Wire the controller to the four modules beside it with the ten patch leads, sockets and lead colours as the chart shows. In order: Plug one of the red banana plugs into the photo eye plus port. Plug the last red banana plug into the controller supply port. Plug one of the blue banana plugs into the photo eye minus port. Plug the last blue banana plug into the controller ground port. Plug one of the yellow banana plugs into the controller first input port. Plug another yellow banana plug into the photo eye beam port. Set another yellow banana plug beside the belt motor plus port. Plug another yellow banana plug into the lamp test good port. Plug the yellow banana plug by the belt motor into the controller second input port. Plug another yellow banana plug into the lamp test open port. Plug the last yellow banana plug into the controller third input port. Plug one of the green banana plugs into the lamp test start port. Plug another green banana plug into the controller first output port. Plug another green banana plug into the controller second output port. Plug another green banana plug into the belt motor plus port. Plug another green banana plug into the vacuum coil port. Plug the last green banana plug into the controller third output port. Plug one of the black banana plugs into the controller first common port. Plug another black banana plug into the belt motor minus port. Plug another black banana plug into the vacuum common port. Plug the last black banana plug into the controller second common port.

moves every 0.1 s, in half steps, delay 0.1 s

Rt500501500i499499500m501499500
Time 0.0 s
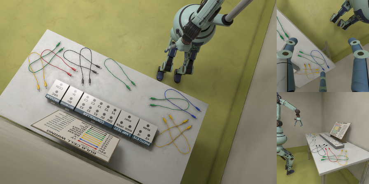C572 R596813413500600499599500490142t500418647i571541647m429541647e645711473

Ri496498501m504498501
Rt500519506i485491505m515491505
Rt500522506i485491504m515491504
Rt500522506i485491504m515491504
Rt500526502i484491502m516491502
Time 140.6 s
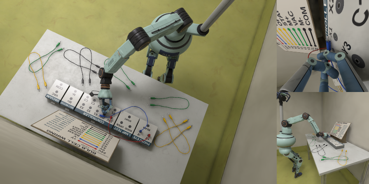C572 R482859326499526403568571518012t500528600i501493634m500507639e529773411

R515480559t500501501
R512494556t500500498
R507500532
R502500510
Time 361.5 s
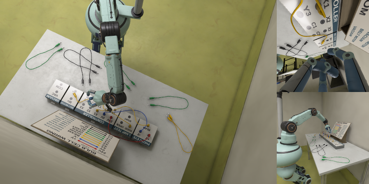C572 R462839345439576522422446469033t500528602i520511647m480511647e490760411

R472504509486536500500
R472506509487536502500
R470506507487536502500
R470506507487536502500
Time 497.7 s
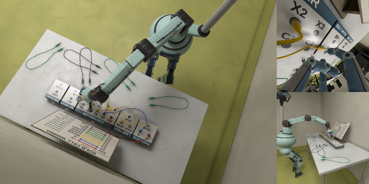C572 R446857352449583520422445529034t500528603i520511647m480512647e538780397

R497542503
R497544503
R499532501
R501518501
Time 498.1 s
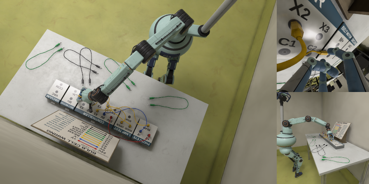C572 R445864353449583521422445529034t500528602i520511647m480512647e537784397

hold
hold
Ri502501500m507496501
Rm513492494
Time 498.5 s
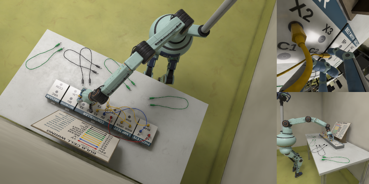C572 R445866353449583521422445529034t500528603i520512647m480512647e537785396

Ri494496501m513492494
Ri487492494m501499500
Ri500499499m510494496
Ri494496500m512493492
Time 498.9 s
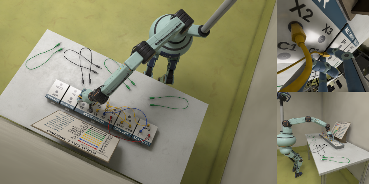C572 R445866353449583520422445529023t500528602i516510647m491505643e537785396

Ri487493493m512493492
Ri486493492
Rt500500499m508501497
R500504500500500500500t500500498i490496494
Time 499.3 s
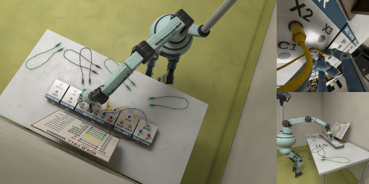C572 R445866353449583520422445529018t500528603i515507645m493500641e537785396

hold
Rm508502497
R499500501t500500501i490495495
R499488501m508502497
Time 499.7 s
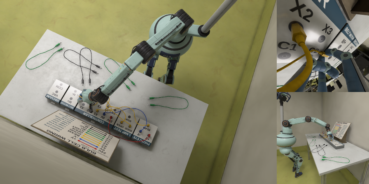C572 R445866353448583520422445529018t500528601i515507645m493500641e537785396

R497474500m508503497
R499458499
R500450500t500499498
R500448500
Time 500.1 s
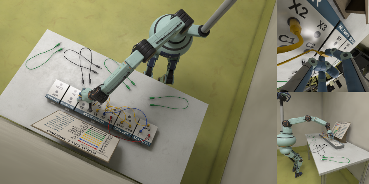C572 R445859353449583520422445529018t500528602i515506645m493500642e537782397

R500454500t500499498
R500472500t500500499
hold
hold
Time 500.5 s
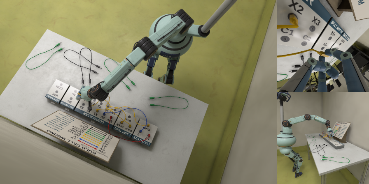C572 R445851353449583520422445529018t500527599i515506645m493501642e538777398

hold
R503498503487508493500
R504496507476514488500
R504494510472516483500
R504498510470516482500
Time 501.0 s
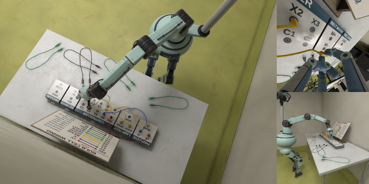C572 R446851353453587515421451538018t500527599i515506644m493501642e537774400

R504498510470516482500
R504498510472516483500
R504496510472516483500
R504498510470516482500
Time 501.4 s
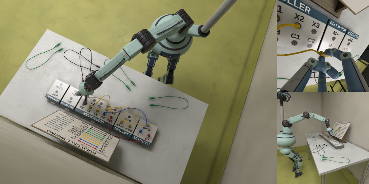C572 R447850355466594500422472556018t500528599i515505644m493501642e535768406

R504498510470516482500
R504500510472516483500
R504498510472516483500
R503498508470516482500
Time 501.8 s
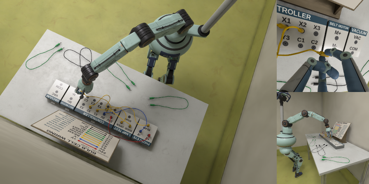C572 R448850356477596483428495569018t500528599i515505644m493502642e532764412

R503500508470516482500
R504500510470516482500
R504498510472516483500
R506500508472516483500
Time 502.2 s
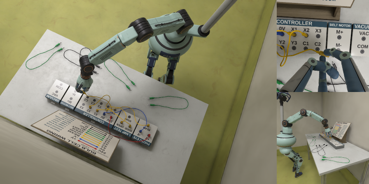C572 R449850358486592464438521576017t500527599i514503644m493503643e530761418

R506500508470516482500
R506500508470514482500
R506500508472514483500
R506502508472516483500
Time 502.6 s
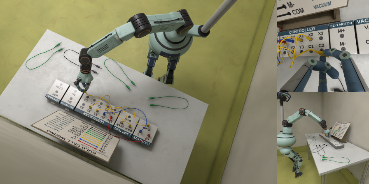C572 R451849359492583445451545575017t500528599i514503644m493503643e528759423

R507502507472516483500
R506502508470516482500
R507502507470516482500
R509502506470516482500
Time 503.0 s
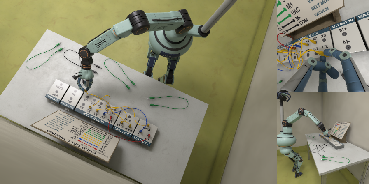C572 R452849360494571429467566568017t500527599i514503644m493504643e526759427

R507504501472516483500
R504508499472516483500
R503510494470516482500
R500510489473514485500
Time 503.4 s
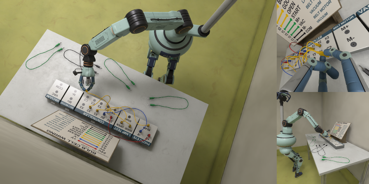C572 R453850360493554416485582555017t500528599i514503644m493504643e523761429

R498516476483510492500
R498520467
R498514479
R498506493
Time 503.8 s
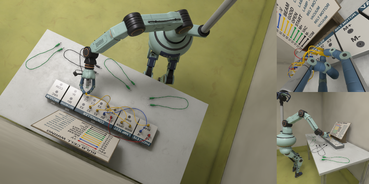C572 R453852355490544411494590544017t500528599i514503644m493504643e521767428

hold
hold
R493502476493504490500
R484506454487508482500
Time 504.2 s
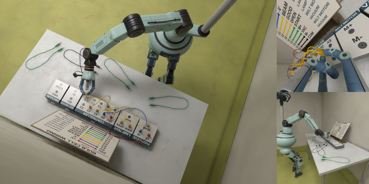C572 R453853354490543410494590544017t500527599i514503644m493504643e521768427

R481512448486508480500
R481512454486508483500
R485512463487508485500
R490514476491506489500
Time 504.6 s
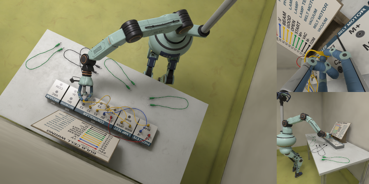C572 R449855344491536407509593535017t500528599i514503644m493504643e519778424

R496510487494504494500
hold
hold
hold
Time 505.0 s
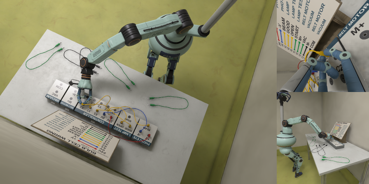C572 R448857341490532406515594530017t500527599i514503644m493504643e518783422

R503504497
R506508494
R504510496
R501510499
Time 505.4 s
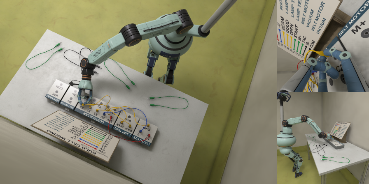C572 R449858340490532406515594530017t500528599i514503644m493504643e518783422

R500508500
R499508501
R500508503
R501508504
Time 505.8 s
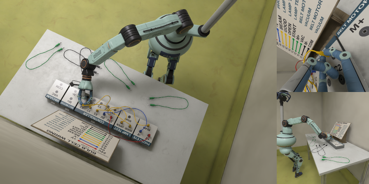C572 R449860340490532406515594530017t500528599i514503643m493504643e518785422

R501506504
hold
R500504500
hold
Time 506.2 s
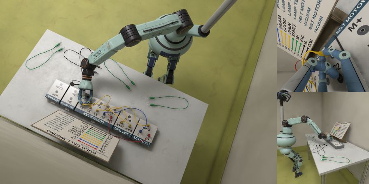C572 R449860341490532406515594530017t500528599i513501643m493503642e518785422

R500502500
R500496500
R500488500
R500486497
R503492497
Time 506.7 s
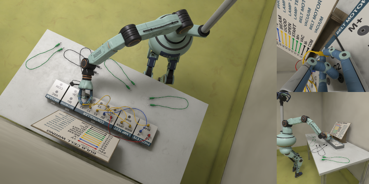C572 R449859341490532406515594530017t500528599i513501643m493504642e518784422

R503498497
hold
hold
hold
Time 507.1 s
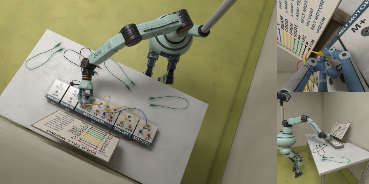C572 R449858340490532406515594530017t500527599i513501643m493504642e518783422

R503502500
R503504500
R501506499
R500508500
R500508500
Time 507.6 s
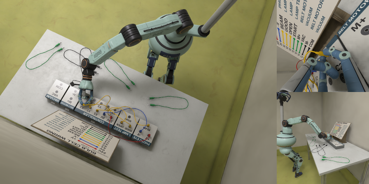C572 R450859340490532406515594530017t500528599i513501643m493504642e518784422

R500508500
R500510503
R501510504
hold
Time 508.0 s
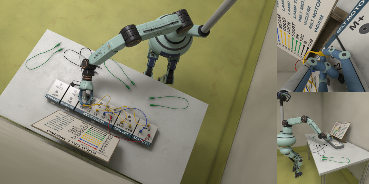C572 R450861340490532406515594530016t500527599i513500643m493504642e518785422

hold
hold
R499496501
R500490500
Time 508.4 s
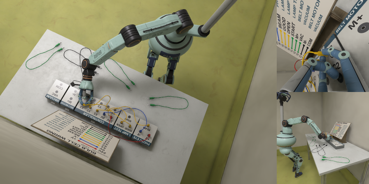C572 R450861340490532406515594530016t500528599i513498642m493503642e518785422

R501488499
R503492497
R501496499
hold
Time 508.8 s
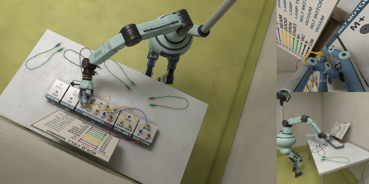C572 R450859340490532406515594530017t500528599i514500643m494505642e518783422

hold
hold
R501500499
R501502496
R500504497
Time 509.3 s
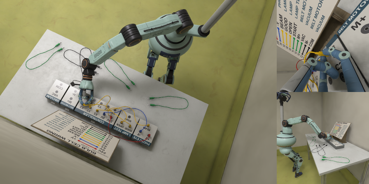C572 R450859340490532406515594530017t500528599i514500643m494505642e518783422

R500506500
R500508500
R500510500
R500510503
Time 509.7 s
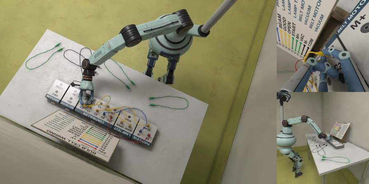C572 R450861340490532406515594530017t500528599i514500643m494505642e518784421

R501510504
hold
R500506503
hold
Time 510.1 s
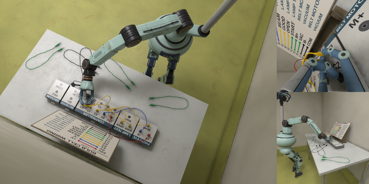C572 R450862340490532406515594530016t500527599i513498642m494504642e518785421

hold
R500484500
R501466504
R506460525
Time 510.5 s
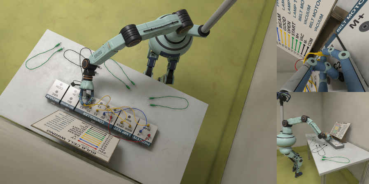C572 R450858341490532406515594530017t500528599i514499643m494505642e519782422

R515468548
R519482558
R518498556
R512504534
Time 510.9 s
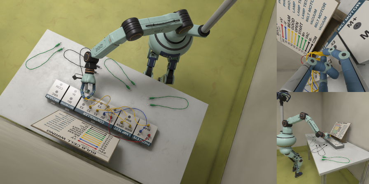C572 R453854351489532406515594530017t500527599i514500643m494506642e519774425

hold
R500500500
hold
R499500496500500497500
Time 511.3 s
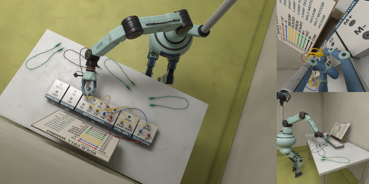C572 R454854353490532406515594530017t500528599i514500643m494506642e519772427

R490502479497504486500
R480506461494510472500
R477508452492512465500
R477510452492512465500
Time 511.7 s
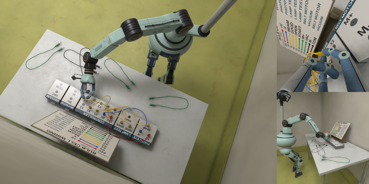C572 R451855348490531405530592527017t500528599i514500643m494506642e519776426

R481512459494512469500
R484514470497510475500
R491510483497506486500
R497504494
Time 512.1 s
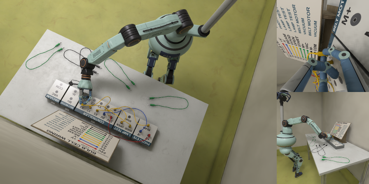C572 R447858339490529405551583520017t500527599i514500643m494506642e518786422

hold
hold
R503504497
R504508496
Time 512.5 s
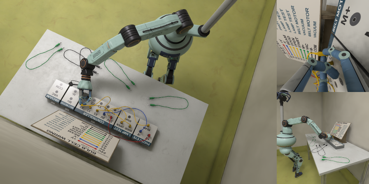C572 R447858339490529405551584520017t500528599i514500643m494506642e518786422

R504510496
R501508499
R500508500
R499512501t500501502
